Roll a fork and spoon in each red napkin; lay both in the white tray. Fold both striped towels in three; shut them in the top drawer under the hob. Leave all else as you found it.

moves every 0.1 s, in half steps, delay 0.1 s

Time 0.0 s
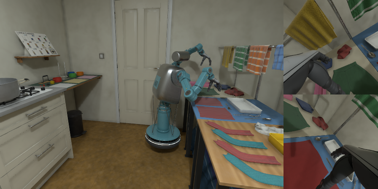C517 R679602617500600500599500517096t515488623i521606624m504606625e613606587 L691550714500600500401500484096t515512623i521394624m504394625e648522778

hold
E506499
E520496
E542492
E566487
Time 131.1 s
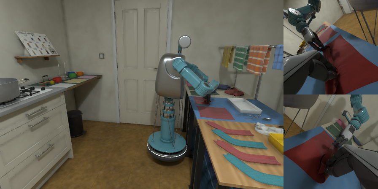C517 R670631619500600500522500598002t515537625i522555627m504553626e621579541 L674634658500600500504500600000t515461625i521447626m504446625e666565750

Ri499496499m500497499 Lt500492499m500506500
Rt501512496i499494498m501496498 Lt500491497i499507498m500502499
Rt502520493i498489496m501494496 Lt501483494i498512496m500505497
Rt503523491i498486494m501492495 Lt502474491i498518493m501508496
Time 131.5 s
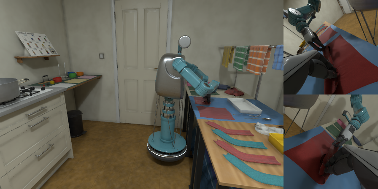C517 R670631619500600499522500598000t514538626i521550626m504551627e621579541 L674634658500600500504500600000t515461626i522448626m504450627e666565750

Lm501509496
hold
Ri502486494
hold
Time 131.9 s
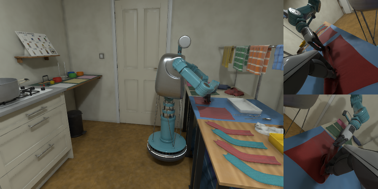C517 R670631619500600499522500598000t512539625i517550625m504550626e621579541 L674634658500600500504500600000t513461626i517448626m504451626e666565750

Rm501492496
hold
Ri497493497
hold
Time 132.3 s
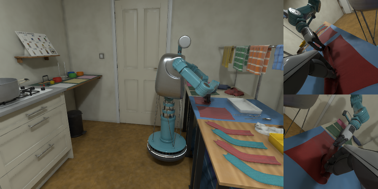C517 R670631619500600499522500598000t514542625i523544623m504551626e621579541 L674634658500600500504500600000t513461626i517448626m504451626e666565750

hold
hold
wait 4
R496494503 L498494500
R492488503 L496486501
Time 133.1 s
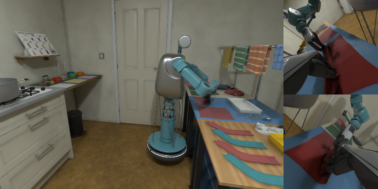C517 R670631619500600499522500598000t514542624i523544624m504551626e621579541 L674634658500600500504500600000t513461626i517448626m504451626e666565750

R492484503 L494482501
R492484501 L494482501t504474490
R492484501 L494484501
R492486503 L494484501
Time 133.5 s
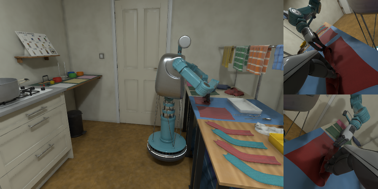C517 R668628620500600499522500598000t514542624i523544624m504551626e621579541 L673631659500600500504500600000t513461626i517448626m504451626e666564751

R496492503 L496490501
R498496500
hold
hold
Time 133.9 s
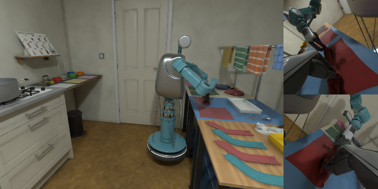C517 R667626620500600499522501598000t514542624i523544624m504551626e621578540 L673628659500600500504500600000t513461626i517449626m504451626e666563752

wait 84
R496500501 L496498501
R490500502 L492498501
R484502503 L486498503
R480502504 L482498503
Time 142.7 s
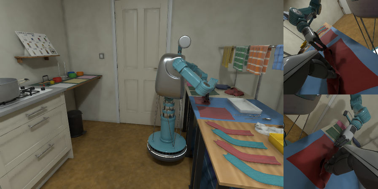C517 R666626621500600499522501598000t514542624i523544624m504551626e621578540 L671628659500600500504500600000t513461626i517449626m504451626e666563752

R476500504 L478498504
R474500505 L476500504
R472502505 L474500505
R474502505 L474500505
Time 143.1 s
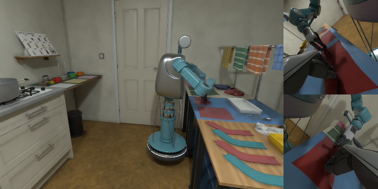C517 R661626622500600499522500598000t514542624i523544624m504551626e618579539 L667628660500600500504500600000t513461626i517449626m504451626e665564753

R474502505 L476500504
R472504505 L476502504
R472504505 L476502504
R474504505 L476502504e497500505
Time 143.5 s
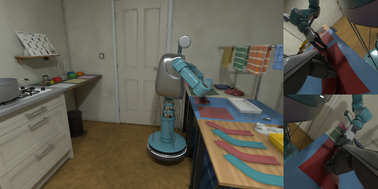C517 R655627623500600499522500598000t514542624i523544624m504551626e616579538 L662628661500600500504500600000t513461626i517449626m504451626e663565755

R476504504 L476504504
R478506504 L480504504
R482504503 L484504503
R488504502 L488502502
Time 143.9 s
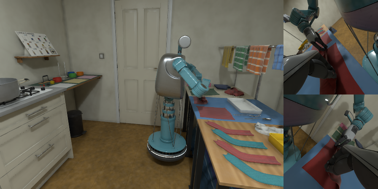C517 R650628624500600499522500598000t514542624i523544624m504551626e613580537 L657629662500600500504500600000t513461626i517449626m504451626e662565756

hold
hold
hold
hold
R504490499 L504492499
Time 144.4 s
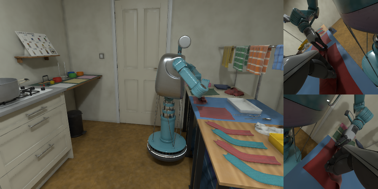C517 R649628624500600499522500598000t514542624i523544624m504551626e613581537 L656629662500600500504500600000t513461626i517449626m504451626e662566756

R506480499 L508482499
R512470498 L512468498
R518464497 L518460497
R522462496 L524458496
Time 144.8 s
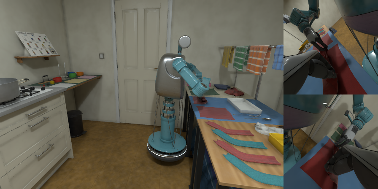C517 R651623623500600499522500598000t514542624i523544624m504551626e614579537 L658624661500600500504500600000t513461626i517449626m504451626e662564756

R524464498 L526462495
R526466495 L528464495
R529466495 L531466494
R531468494 L535468493
